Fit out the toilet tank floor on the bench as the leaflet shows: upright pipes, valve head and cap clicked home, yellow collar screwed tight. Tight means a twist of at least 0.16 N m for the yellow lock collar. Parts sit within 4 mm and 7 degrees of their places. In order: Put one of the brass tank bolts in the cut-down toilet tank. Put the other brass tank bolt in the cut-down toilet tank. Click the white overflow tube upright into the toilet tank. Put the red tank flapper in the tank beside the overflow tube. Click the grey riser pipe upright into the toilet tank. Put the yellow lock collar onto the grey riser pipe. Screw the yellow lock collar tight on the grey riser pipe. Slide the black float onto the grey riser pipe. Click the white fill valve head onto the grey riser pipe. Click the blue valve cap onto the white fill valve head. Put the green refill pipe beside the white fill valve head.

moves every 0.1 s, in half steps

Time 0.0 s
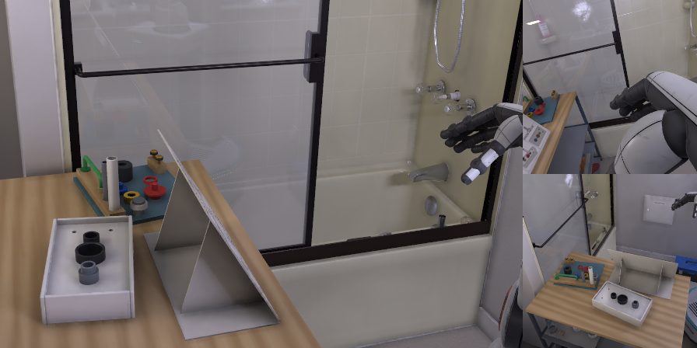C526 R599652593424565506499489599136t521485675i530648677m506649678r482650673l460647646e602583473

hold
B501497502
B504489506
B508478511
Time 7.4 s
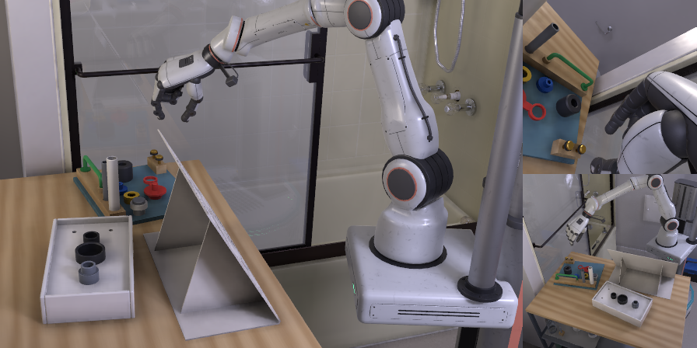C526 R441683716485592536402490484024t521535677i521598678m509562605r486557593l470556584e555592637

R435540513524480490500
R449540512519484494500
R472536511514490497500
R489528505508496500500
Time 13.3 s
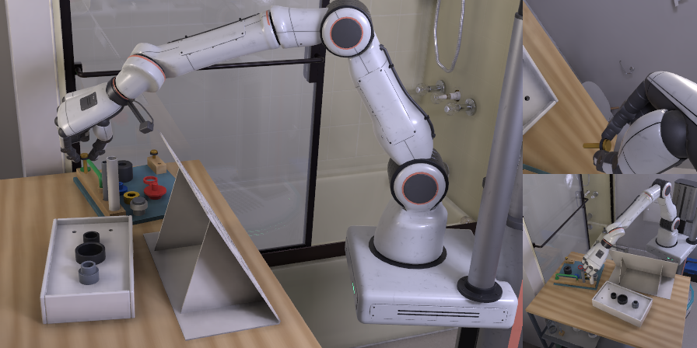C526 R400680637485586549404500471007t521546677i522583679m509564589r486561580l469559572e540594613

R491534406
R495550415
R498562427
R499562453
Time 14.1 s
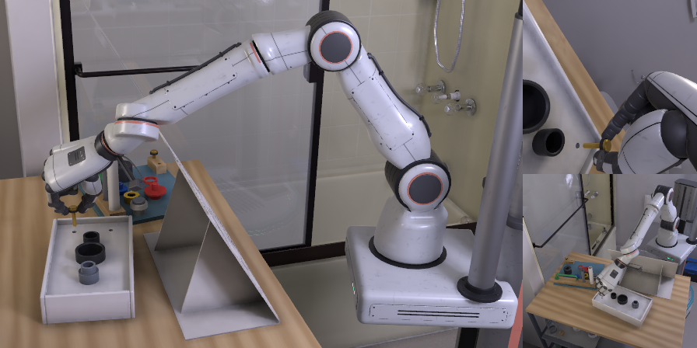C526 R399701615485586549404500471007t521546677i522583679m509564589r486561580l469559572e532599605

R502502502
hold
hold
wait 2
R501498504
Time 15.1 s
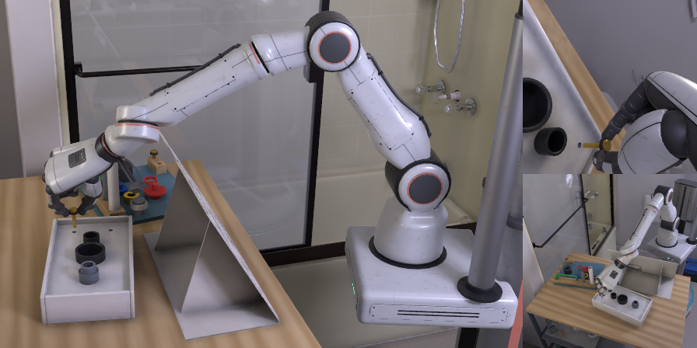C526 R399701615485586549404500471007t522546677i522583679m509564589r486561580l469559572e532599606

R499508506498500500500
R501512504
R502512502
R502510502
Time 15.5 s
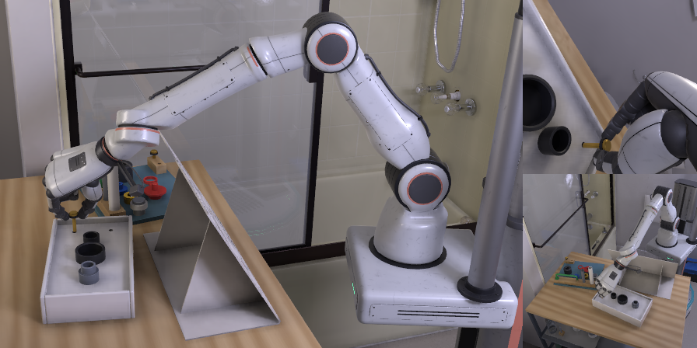C526 R398704616485587548404499471007t522546677i522583679m509564589r486561580l469559572e531600606

R502508502
R502504502
hold
hold
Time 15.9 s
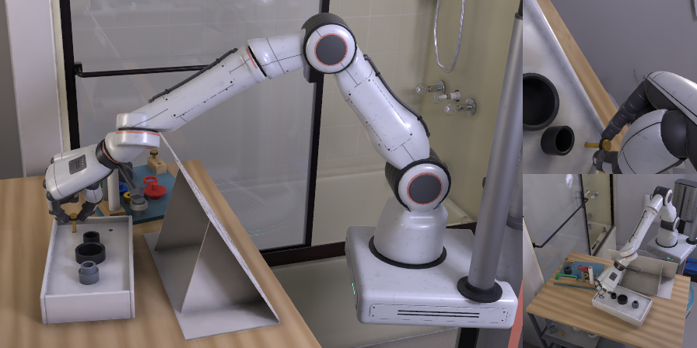C526 R398705616485587548404499471007t522546677i522583679m509564589r486561580l469559572e530600606

R502512502
R502524502
R502528500t502514496
R502520500
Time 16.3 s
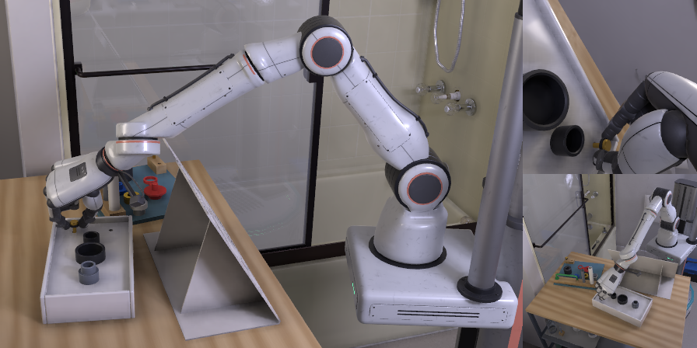C526 R398710616485587548404499471007t522546677i522583679m509564589r486561580l469559572e529601606

R502510500
hold
R502500502
hold
Rt501510498i501490497
R502498502t500503499i500497499
R502496502t500499500i500501500
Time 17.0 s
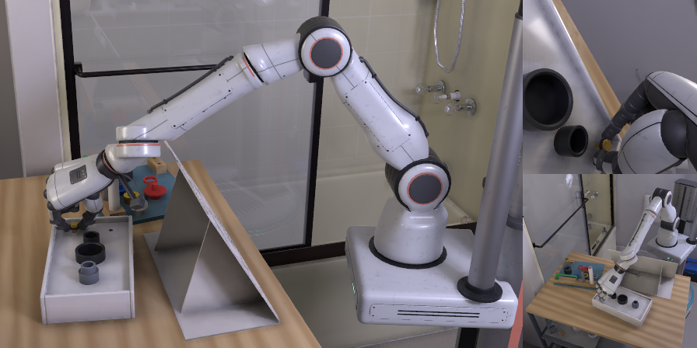C526 R398711616485587548404499471007t522546677i522584679m509564589r486561580l469559572e528602606

Rt500499500i500501500
Rt500498500i500501500
Rt500498500i500502500
Rt500494499i499507499m500499502r500499502l500499502
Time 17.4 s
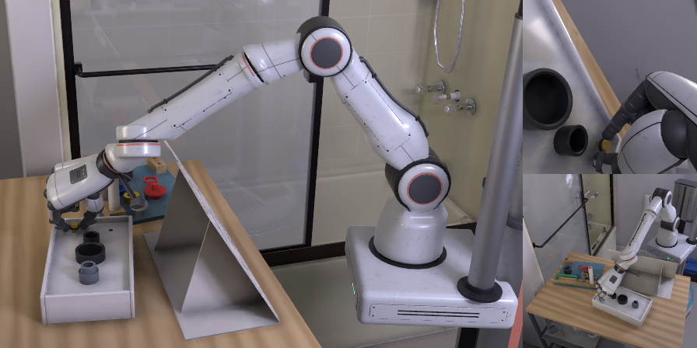C526 R398711616485587548404499471011t522543677i522586679m509564589r486561580l469559572e528602606

Rt500490500i499512499m500501505r500500505
R500492502i499511500m500500507r500497508l501497507
R500478502t500496500i500506500m500496508r500498505l501498505
R503458503m499498509r500496506l501497505
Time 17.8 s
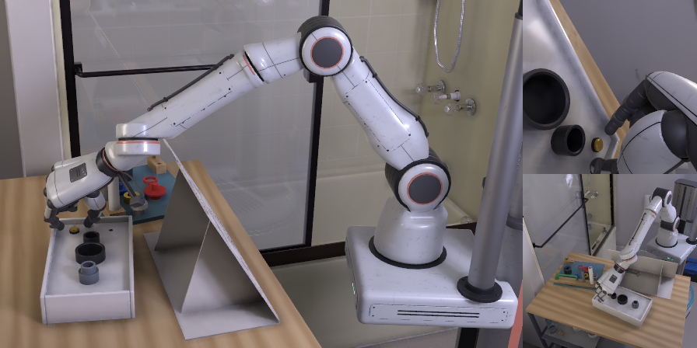C526 R398709616485587548404499471025t521534677i522597678m509563597r486559587l469556578e529601606

R505432513r500498505l501498504
R510418526m499502505
R515414546m500500503r500500503l501500502
R518418561m500500503r500501502l500501502
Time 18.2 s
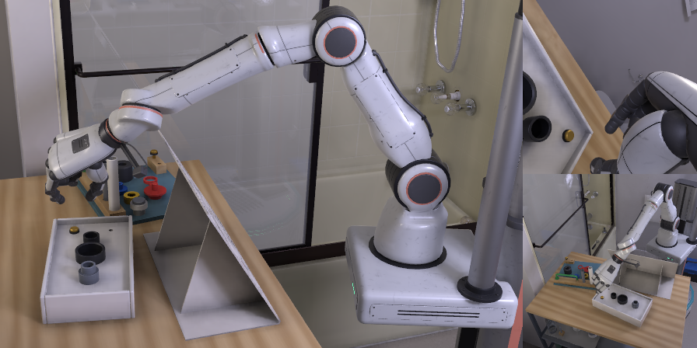C526 R400693621485586548404499471025t521534676i522599678m509562604r486557592l470554582e536596608

R521428573
R522440579l500501502
R526450588
R527462592500502500500
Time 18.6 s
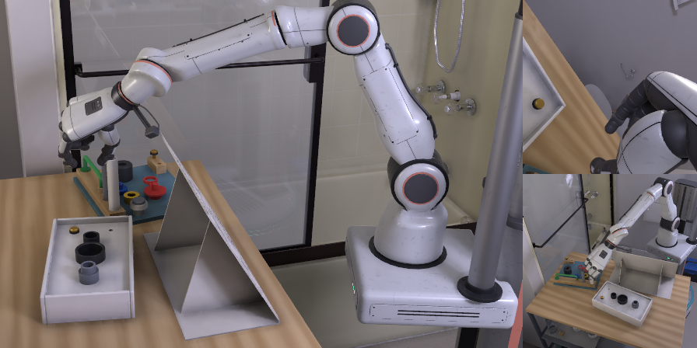C526 R404680638485587548404499471025t521534676i522599678m509562605r486557593l470555585e543592613

R528470596502504500500
R529478598502508500500
R528488596502512500500
R527496599504514499500
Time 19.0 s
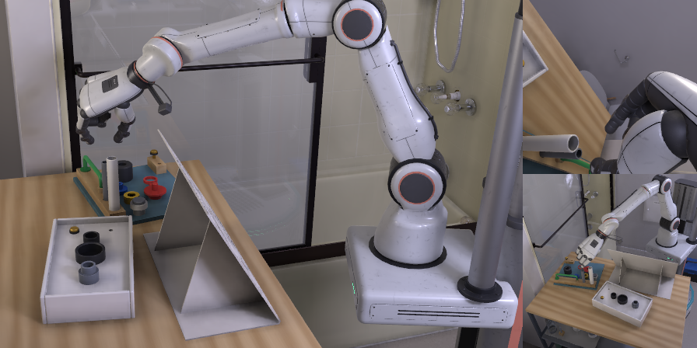C526 R410675660487586549403499476025t521534676i522599678m509562605r486557593l470555585e547591618

R527504599506516501500
R529510600506518501500
R528518596506520499500
R526524595506520501500
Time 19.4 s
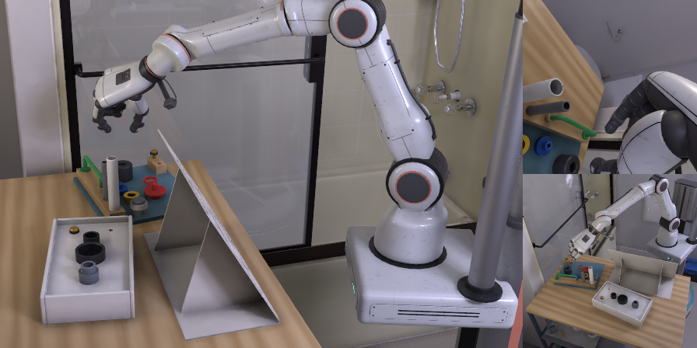C526 R415677682494585552401500489025t521534676i522599678m509562605r486557593l470555585e546592623

R525530591506520501500
R525536591508520500500
R524540589508520498500
R524548587508520498500
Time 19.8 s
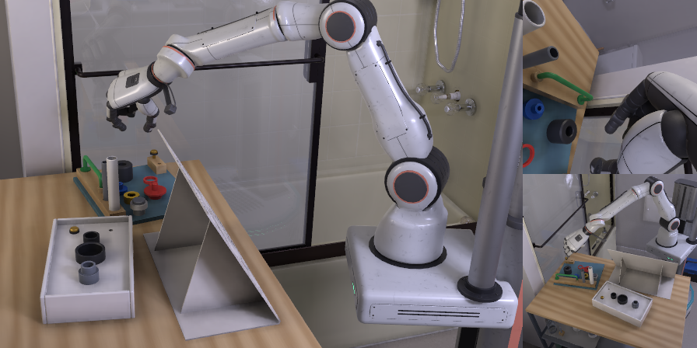C526 R421686702503583556400500504025t521534676i522599678m509562605r486557593l470555585e542595629

R521550583506518501500
R521556581506518501500
R519560576506516499500
R517558566506514499500
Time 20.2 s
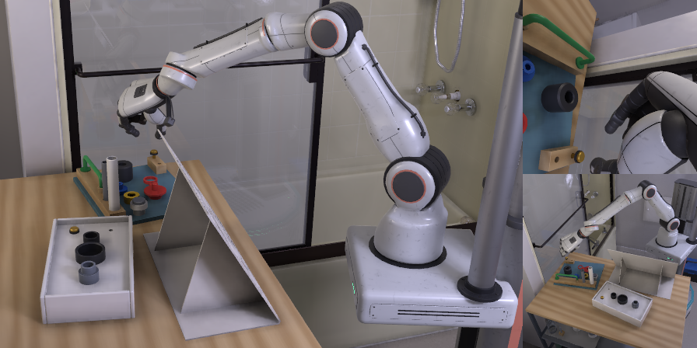C526 R425698720511581557402501518025t521534676i522599678m509562605r486557593l470555585e535601636

R514550550506510501500
R510540533504506501500
R506532517
R501524506
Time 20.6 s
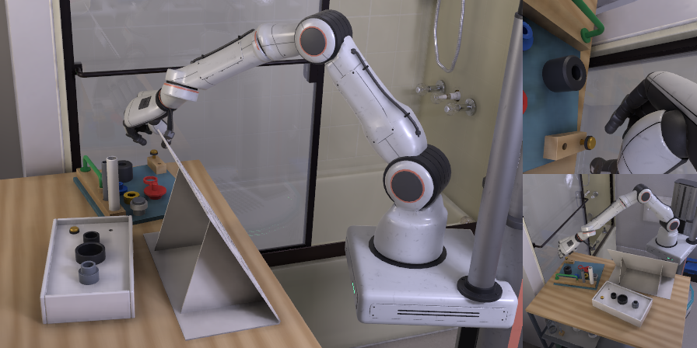C526 R428708729514580558403501523025t521534676i522599678m509562605r486557593l470555585e532606641

hold
R502502498
hold
hold
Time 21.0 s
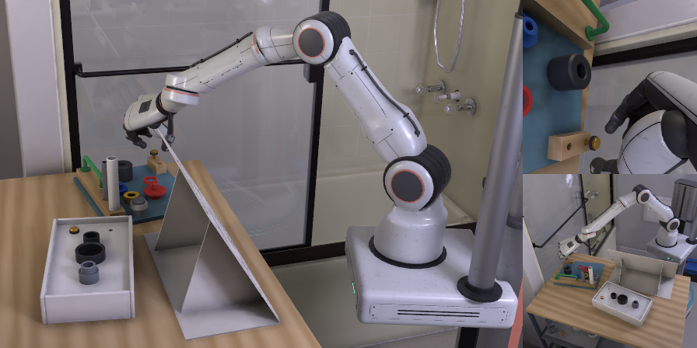C526 R428709729514580558403500523025t521534676i522599678m509562605r486557593l470555585e531607641

hold
hold
R502498498
R501498496
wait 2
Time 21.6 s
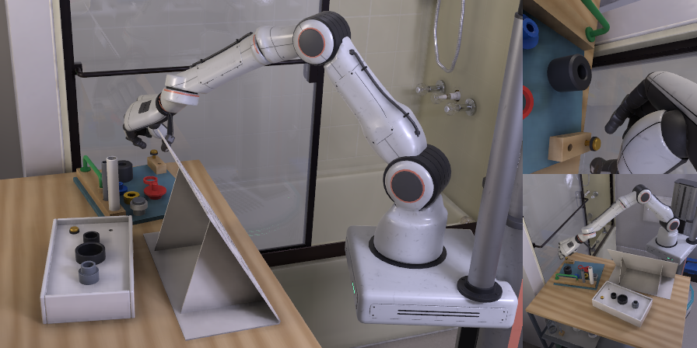C526 R428709728514580558403500523025t521534676i522599678m509562605r486557593l470555585e531607641

R502508500t500501500i500499500
R502520500t500504500i500495500
R502522498
R502514498t500504500i500494500
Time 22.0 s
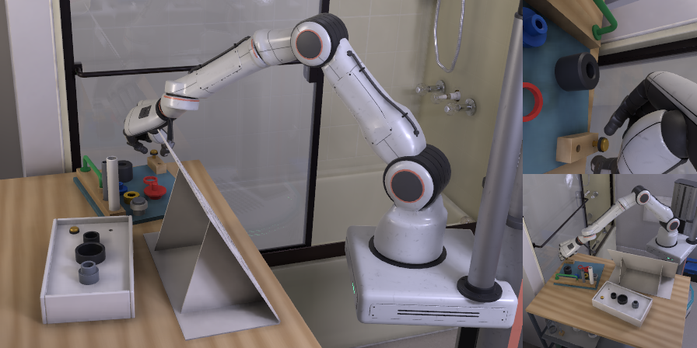C526 R427713728514580558403500523019t522538676i522595678m509562605r486557593l470555585e530608642

R502506498t500503500i500494500
Rt500503500i500494500
Rt500503500i500494500
Rt500504500i500494500
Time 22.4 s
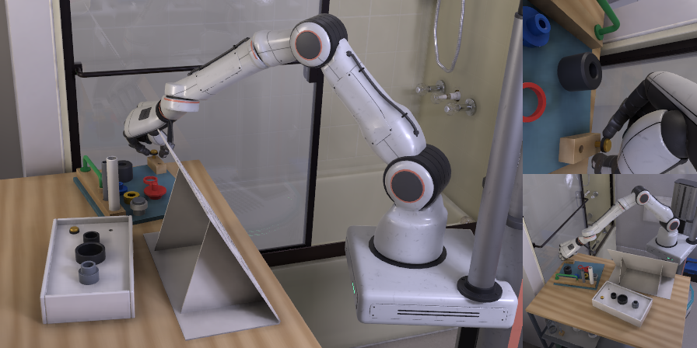C526 R428714728514580558403500523012t522541676i522587679m509562606r486557593l470555585e530608642

Rt499504500i500494500
Rt499504500i500494500
Rt500499500i500498499
R502498500t501504499i501494498m500500499r500500499l500500499
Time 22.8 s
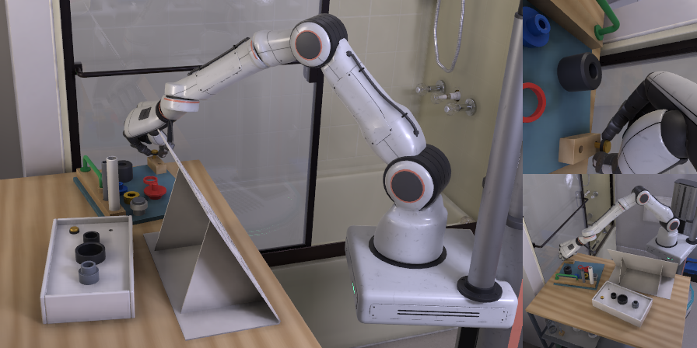C526 R427714728514580558403500523008t521543677i522584679m509562606r486557593l470555585e530608642

R502494500t501509497i502490496m500499495r500500496l501500496
R502478500t501513496i502488496l501501496
R502454498i502488496m500500495r500500496l501501496
R502424491m500500495r500500496l501501496
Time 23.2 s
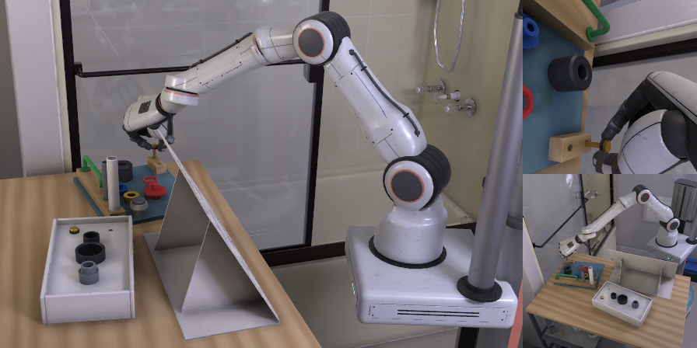C526 R427708728514580559403500523006t522545676i523583678m509562600r486557589l470556580e531607641

R500408482r500500496
R498402464m500500496r500501496l500501497
R496406446m500500496r500501496l500501497
R494414428
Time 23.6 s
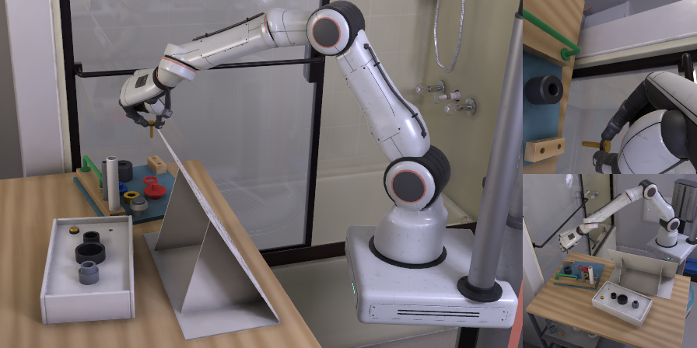C526 R427687720513580559403500523006t522545676i523583678m509562595r486558584l470558576e537600635

R493424415502502498500m500500496r499501496l500501497
R491436406m500500496
R490448404
R491458397m500501497r500502498l500501499
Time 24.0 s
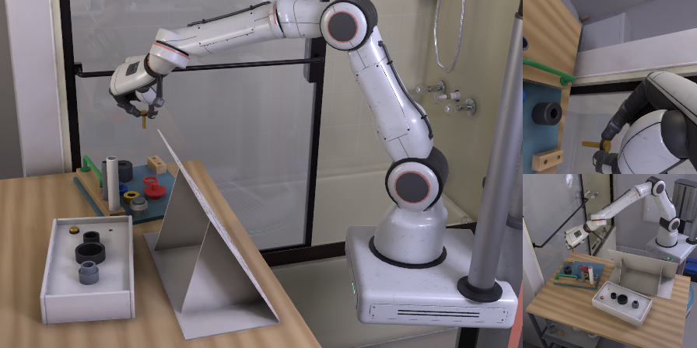C526 R425675700514579559403500523007t522545676i523583678m509562591r486559581l469559573e543594625

R492468393
R489478390500500498500
R489488388
R489500390
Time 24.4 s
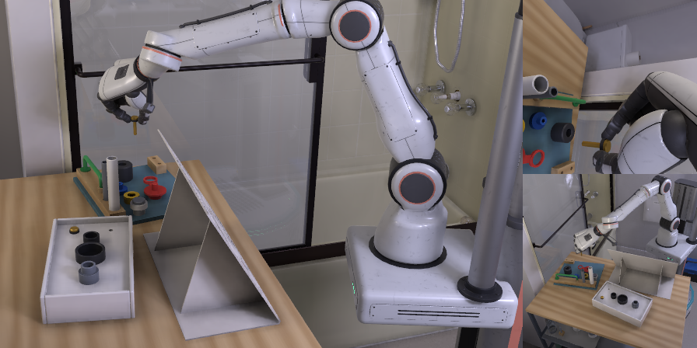C526 R422671676514579560403500523007t522545676i523583678m509563589r486560579l469559572e545591617

R489506392
R490516394500500498500
R490524394
R489534392
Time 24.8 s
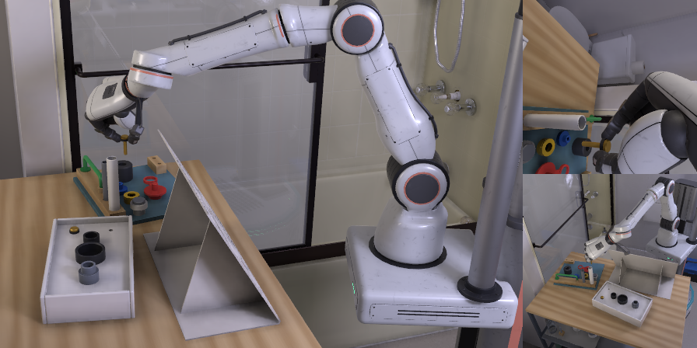C526 R420675652515579560403501523007t522545676i523583678m509563589r486560579l469559572e544592611

R491538397500500498500
R492546403
R491554406
R492560413
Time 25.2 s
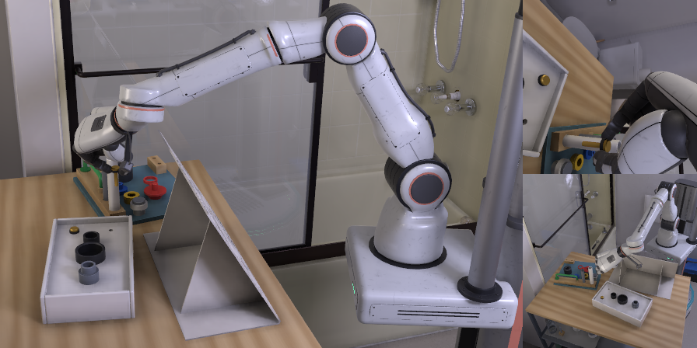C526 R418686631515578560403501523007t522545676i523583678m509563589r486560579l469559572e539595604

R492564422
R494562438500500498500
R499554459
R499540480498500500500
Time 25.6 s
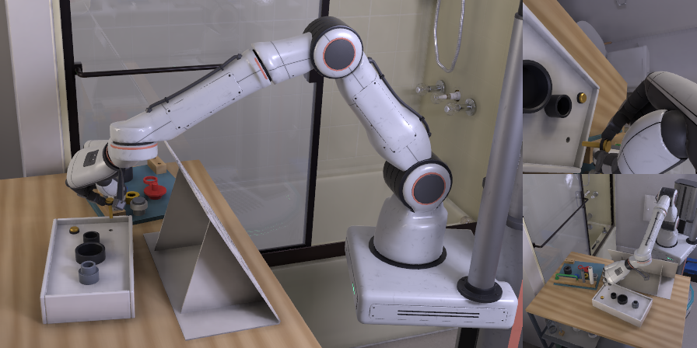C526 R417697620516578561403502523007t522545676i523583678m509563589r486560579l469559572e532600598

R501530494
R502514500
R502504502
hold
hold
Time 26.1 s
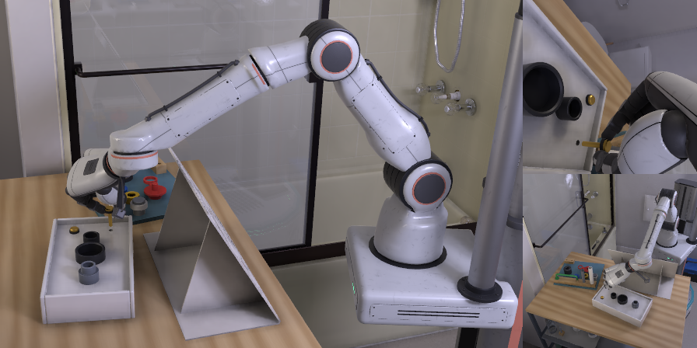C526 R417702619516578560403502523007t522545676i523583678m509563589r486560579l469559572e530601597

hold
hold
R503498503
hold
R503498503
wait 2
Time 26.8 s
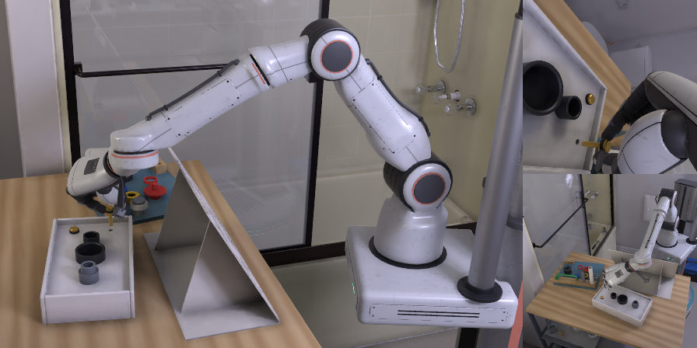C526 R417702619516579560403502523007t522545676i523583678m509563589r486560579l469559572e531601598

R503502503498500502500
R503508503495500503500
R503510503
R502510502
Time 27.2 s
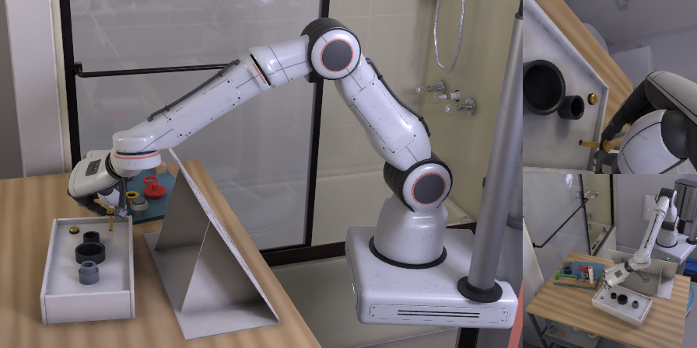C526 R417704619515580558403502523007t522545676i523583678m509563589r486560579l469559572e531601598

R502510502
R502510502
hold
hold
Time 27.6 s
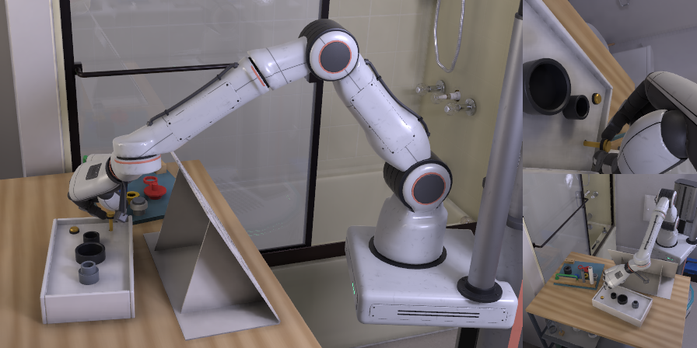C526 R417706619515580558403502523007t522545676i523583678m509563589r486560579l469559572e530601598

hold
R502512500
R502524500
R502528502
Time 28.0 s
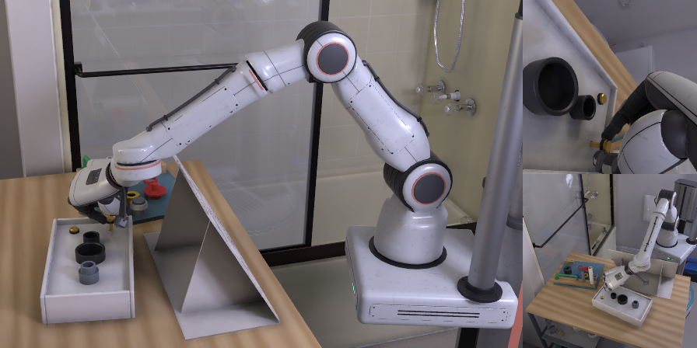C526 R417709619515580558403502523007t522545676i523583678m509563589r486560579l469559572e529602598

R502520502
R502512502
hold
hold
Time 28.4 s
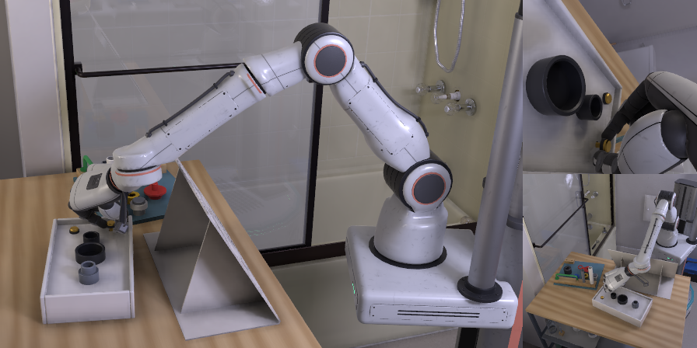C526 R417711619515580558403501523007t522545676i523583678m509563589r486560579l469559572e528603597

R502498502t501506499i501494498
Rt501500500i500499500
Rt500499500i500501500
Rt500499500i500502500
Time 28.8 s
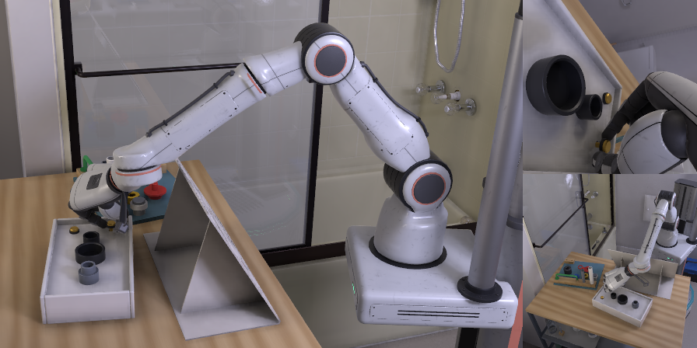C526 R417711619515580558403501523010t522543676i523584678m509563589r486560579l469559572e528603597

Rt500498500i500502500
Rt500498500i500503500
Rt499491500i499513500m500499506r500500504l501497503
R500492502t499490500i498518499r500498505l500498504
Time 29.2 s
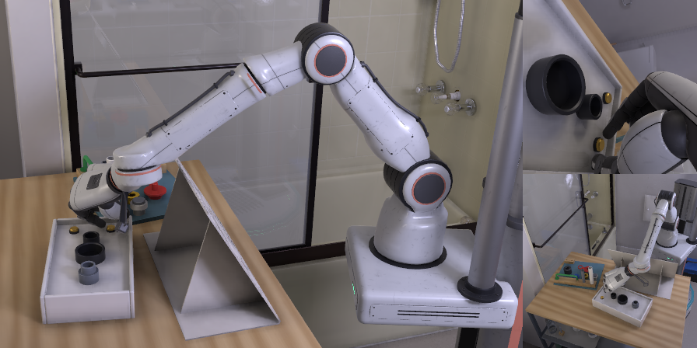C526 R417711619515580558403502523019t522537676i522592678m509562592r486560582l469558574e528603598

R500476502t499493500i498518499m500497507r500496506l501497508
R502456508497502503500t500499500i499506500m500500508r500498508l500500505
R501434520491506504500i500498501m500500509l501500503
R498420537484510504500m500501507r500501505l501500502
